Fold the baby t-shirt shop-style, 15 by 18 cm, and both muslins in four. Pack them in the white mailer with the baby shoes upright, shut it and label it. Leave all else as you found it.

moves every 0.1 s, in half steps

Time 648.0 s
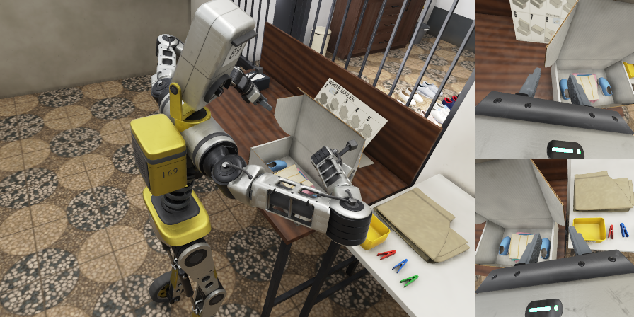C540 R605687465553566553571500429054e569635365 L547687566572567519525500403053e439637576

R532478506484470513503 L520478525499530520504e518482500
R535482512482470511500 L527486524499532520500
R535482512482470511503 L530482523499532520503
R533480510482468511500 L529480522500530521500
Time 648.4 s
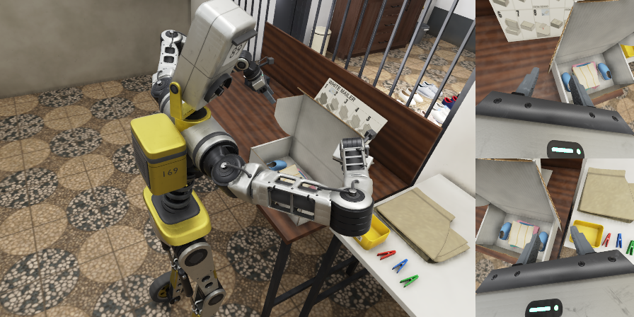C540 R613682466535577554585499447060e570630369 L552682572564577502502501400060e445633576

R531482511485470511500 L526482519500528518500
R518490507492482506500 L515490510498520511500
hold
R498500499500498500500
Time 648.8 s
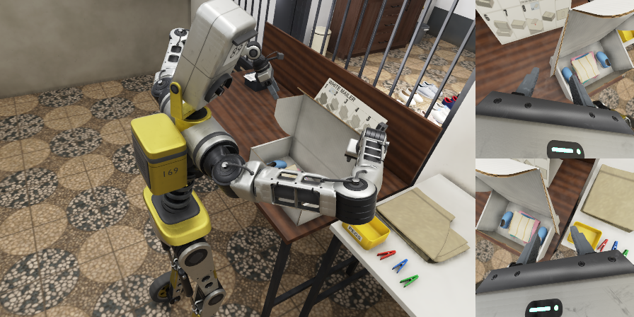C540 R617680468523582552591500459060e573628375 L556680574556582492488499401060e453631576

R498500499
hold
hold
hold
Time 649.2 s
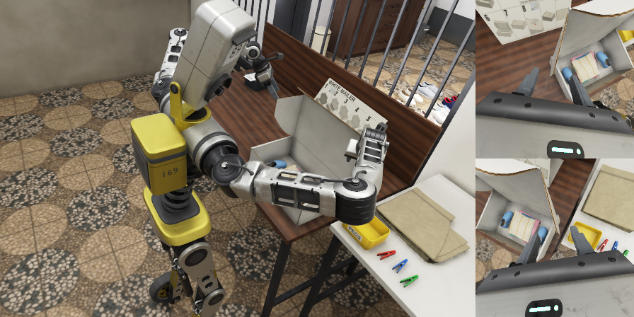C540 R617680468523582553591501460060e573628374 L556680574556582493488499401060e453631576

R505514510500500500489 L511514499500500500489
R511530518500498500478 L521530497500500500478
R513538522 L525538498
R513536522500496500489 L524536500500500500489
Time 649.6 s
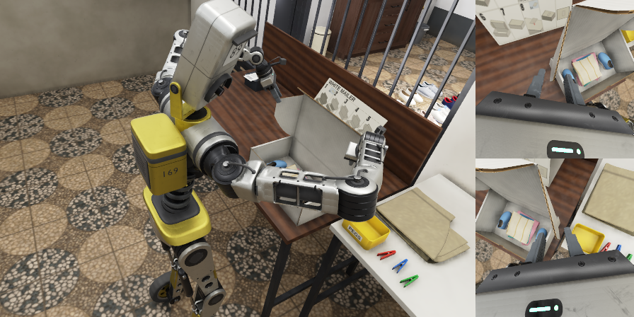C540 R619686472522582553592501461027e575630378 L560686574556582493488499401027e456632576

R510534522e513502527 L521534497e527502497
R509532521500500500489 L521532497501500498489
R507530519 L522530496
R508530518 L521530497500500500500
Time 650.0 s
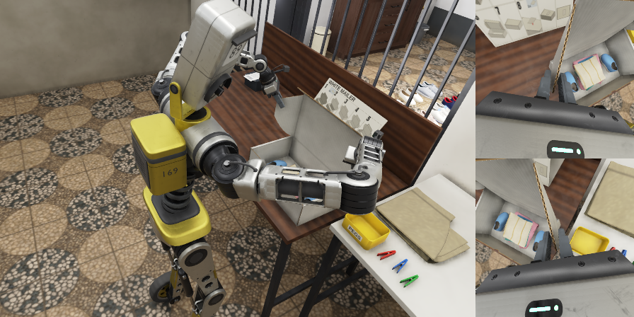C540 R621693476521582553592501461016e577631384 L565693573557582493488500401016e462633576

R505518512 L514518499
hold
hold
hold
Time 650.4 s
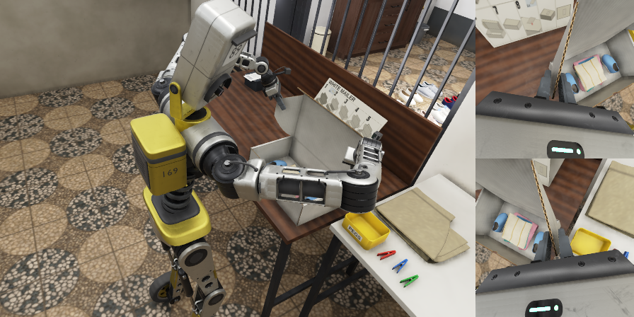C540 R621694477522582553592501461016e578632385 L566694573557582493488500401016e464634575

R500500500500500500496 L499500502500500500496
hold
L500500500500500500497
hold
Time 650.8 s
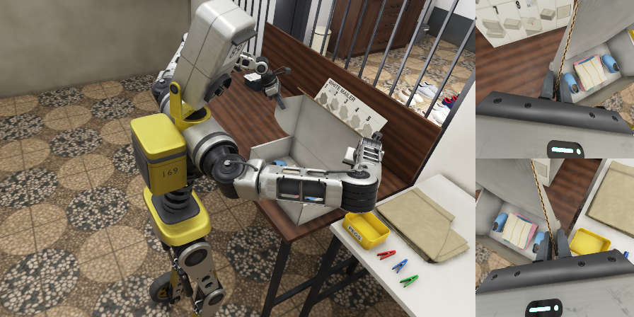C540 R621694477522582553592501461012e578632385 L566694573557582493488500401008e464634576

R500500500500500500497 L500500500500500500497
hold
R500500500500500500497
hold
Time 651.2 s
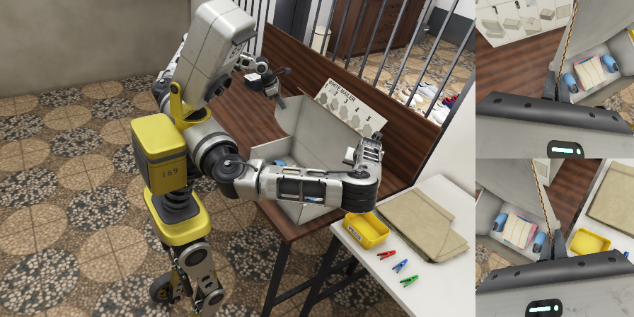C540 R621694477521582553592501461003e578632385 L566694573557582492487499401003e464634576

L500500500500500500497
hold
hold
R495500503498514499500 L499500492502484501506
R485500508498528499500 L499500483502470501500
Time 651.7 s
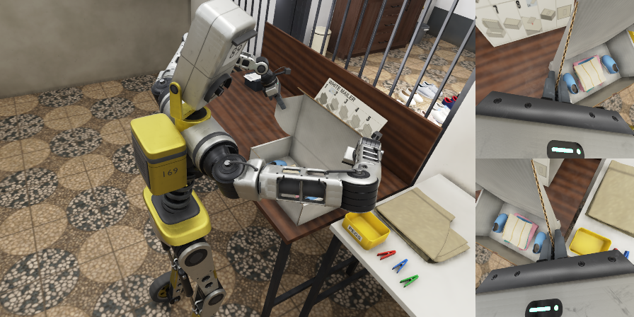C540 R621694477524582552591500458003e578631386 L566694572557582495492499400003e464633575

R481500510500536500500e501488511 L499500480502466501500
R482500511499536502500 L500500479499466502500e512488495
R483500514499536502500 L501500477499464502500
R483500514500538500500 L504500477500464500500
